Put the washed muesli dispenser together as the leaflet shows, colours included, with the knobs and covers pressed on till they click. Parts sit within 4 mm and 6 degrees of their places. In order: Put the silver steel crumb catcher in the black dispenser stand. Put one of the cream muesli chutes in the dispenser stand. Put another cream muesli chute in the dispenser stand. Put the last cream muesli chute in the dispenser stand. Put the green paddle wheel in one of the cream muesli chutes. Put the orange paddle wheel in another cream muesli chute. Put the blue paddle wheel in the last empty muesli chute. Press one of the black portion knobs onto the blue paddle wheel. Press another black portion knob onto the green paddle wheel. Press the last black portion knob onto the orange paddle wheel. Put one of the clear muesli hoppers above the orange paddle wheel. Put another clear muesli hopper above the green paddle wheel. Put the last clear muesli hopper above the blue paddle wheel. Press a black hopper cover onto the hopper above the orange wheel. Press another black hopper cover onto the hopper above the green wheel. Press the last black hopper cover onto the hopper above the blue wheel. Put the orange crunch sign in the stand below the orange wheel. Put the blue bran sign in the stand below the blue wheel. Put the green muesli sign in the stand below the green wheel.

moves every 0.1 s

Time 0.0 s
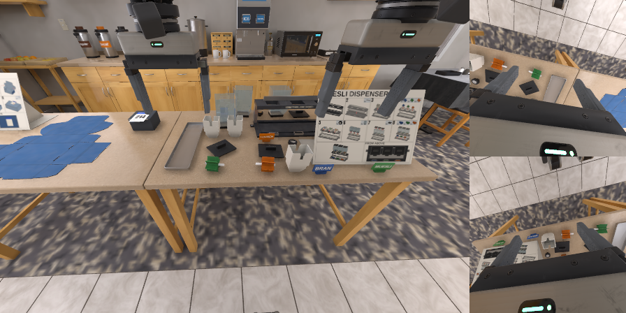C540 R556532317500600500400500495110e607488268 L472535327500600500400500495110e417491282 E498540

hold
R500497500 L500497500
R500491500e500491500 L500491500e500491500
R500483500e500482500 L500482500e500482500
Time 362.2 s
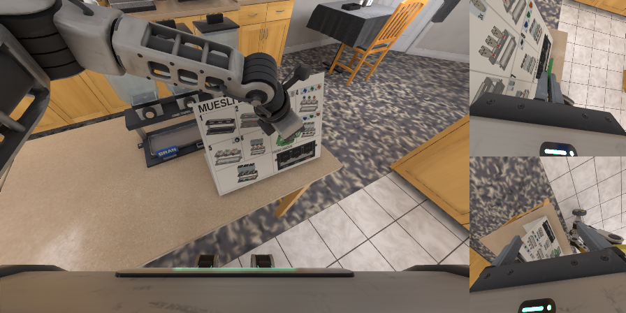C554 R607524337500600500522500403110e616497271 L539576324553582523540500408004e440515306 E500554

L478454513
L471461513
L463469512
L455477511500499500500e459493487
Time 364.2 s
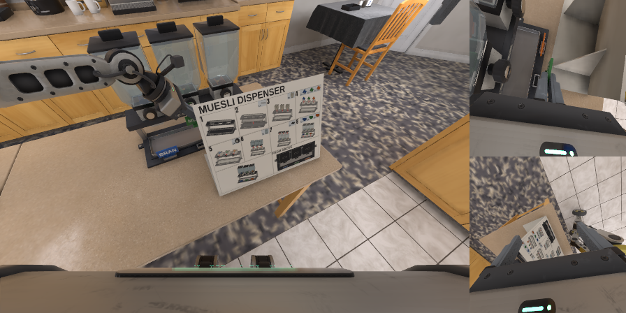C554 R607525337500600500522500403110e616498271 L472588349552582524542500409004e394530285 E500554

L493552513e509521507
L494548510
L496540507
L498527504
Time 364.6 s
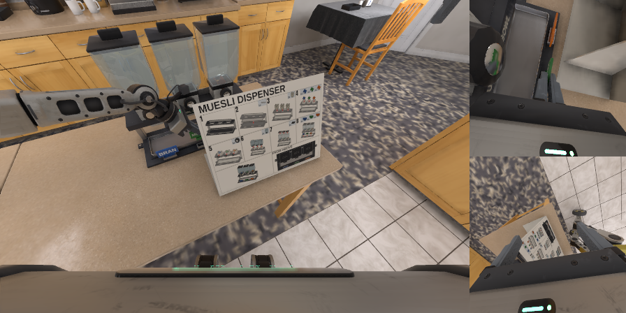C554 R607525337500600500522500403110e616497271 L470607353552582524543500410004e398538288 E500554

L499515501
L500506500
hold
hold
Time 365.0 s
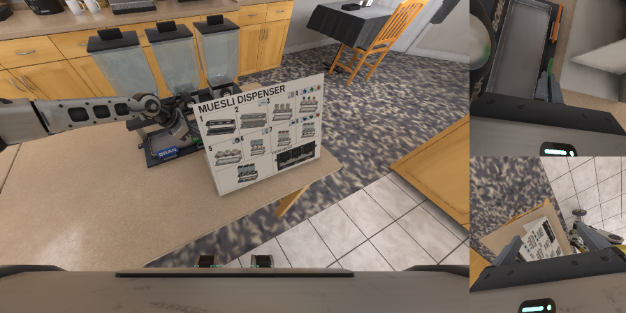C554 R607525337500600500522500403110e616497271 L470612353552582524543500410004e399540288 E500554

hold
L500501500
L500503500
L500506500
L500508500
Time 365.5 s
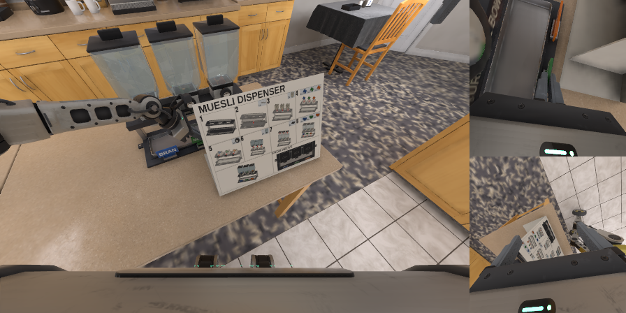C554 R607525337500600500522500403110e616498271 L470614353551582524543500410004e399541288 E500554

L500509499
L500509499
L500508500
L500506500
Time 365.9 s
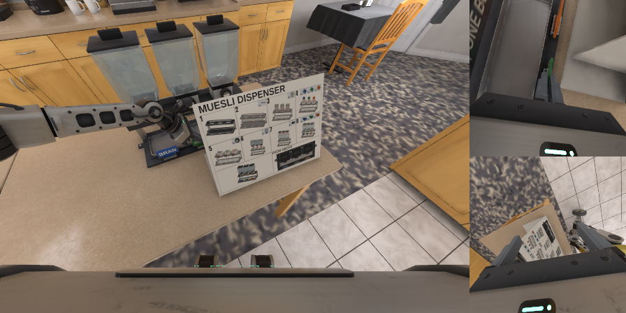C554 R607525337500600500522500403110e616498271 L470617353552582524543500410004e400543288 E500554

hold
hold
L499501500500500500513
hold
hold
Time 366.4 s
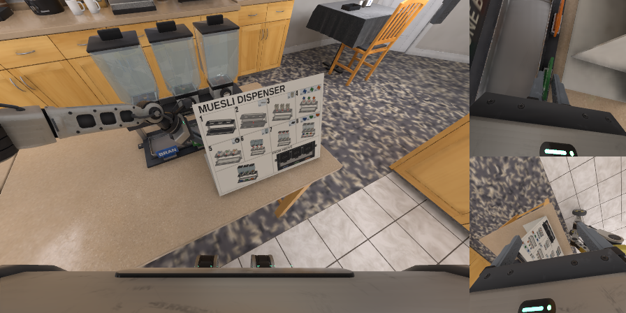C554 R607525337500600500522500403110e616497271 L470618353552582525543500410017e400543288 E500554

hold
hold
hold
L501494500
L500488499500500501503
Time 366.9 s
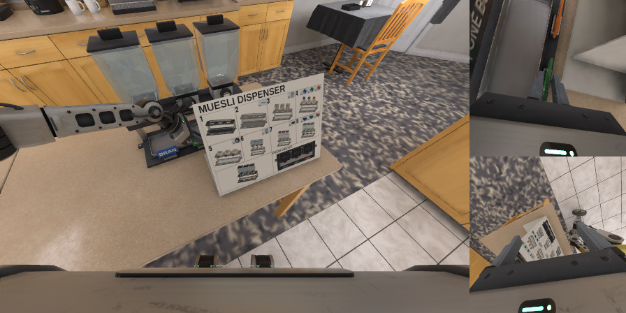C554 R607525337500600500522500403110e616498271 L470616353552582525543500410019e400543288 E500554

L497481494499500502500
L494477486498500503509
L487478474497500507500
L482482462495500511509
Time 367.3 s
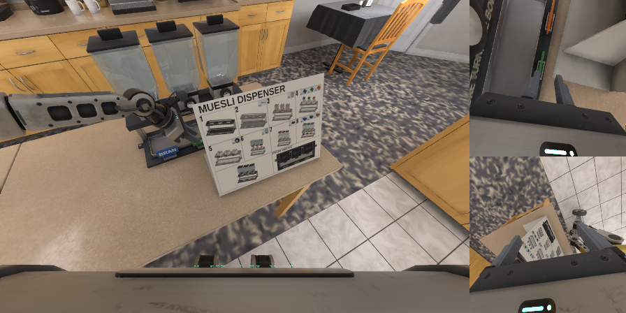C554 R607525337500600500522500403110e616498271 L466607345545587522543501410038e395536285 E500554

L478485455494500513500
L476486452493500513510e482479481
L476487450493500513500e483482480
L476487450493501514510e486484480
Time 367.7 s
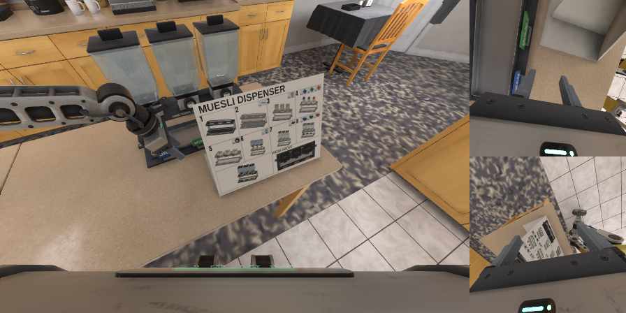C554 R607525337500600500522500403110e616498271 L456601324527595514543501410058e387528276 E500554

L476487450493501514500
L476486451493500514510
L476487452493500514500
L478488456493500513500
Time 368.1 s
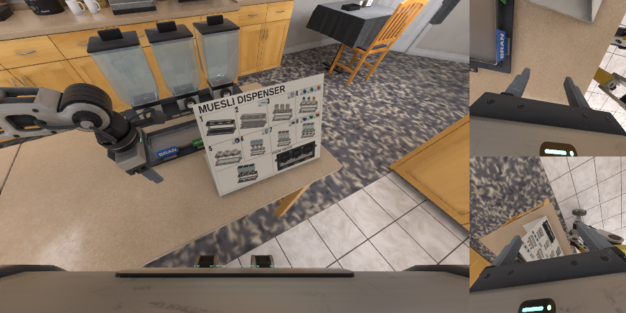C554 R607525337500600500522500403110e616498271 L446595304508600505543501410068e381524267 E500554

L484491466494500509500
L489494478496500506500
L494497490
L498499497499500501503
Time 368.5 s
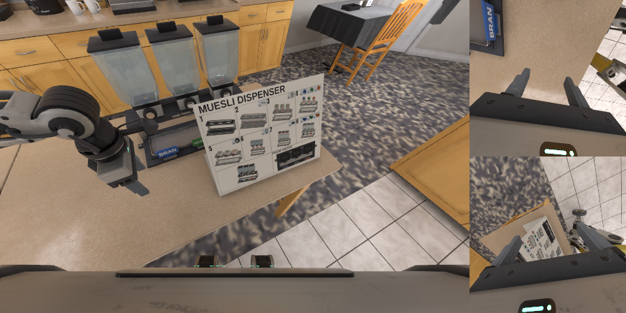C554 R607525337500600500522500403110e616498271 L442593296500600501543500410069e379523263 E500554

hold
hold
hold
hold
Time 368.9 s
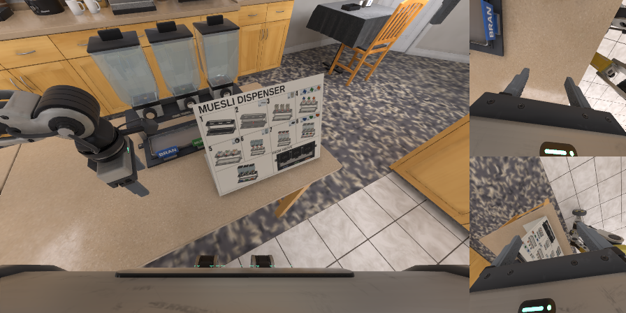C554 R607525337500600500522500403110e616498271 L442593296500600500543500410071e379523263 E500554

hold
hold
hold
hold
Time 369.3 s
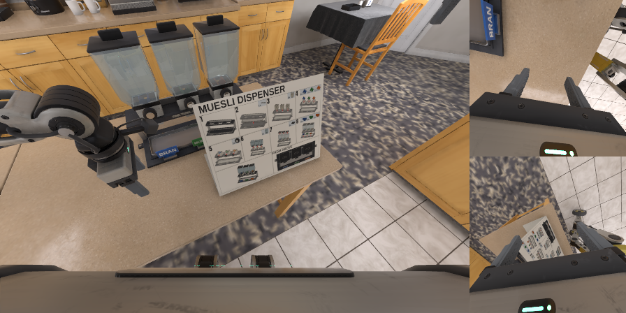C554 R607525337500600500522500403110e616498271 L442593296500600500543500410071e379523263 E500554

done
